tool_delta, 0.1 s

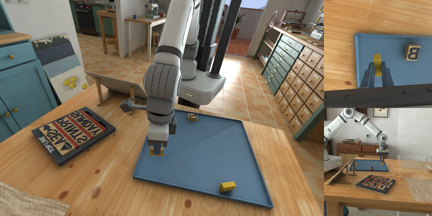R 15 374 303, 1 100 0, 4 0 100, 13. Base. Camera 460, 5 59 80, 100 -8 0

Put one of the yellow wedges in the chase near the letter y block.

R548531499500501515495 B500500500
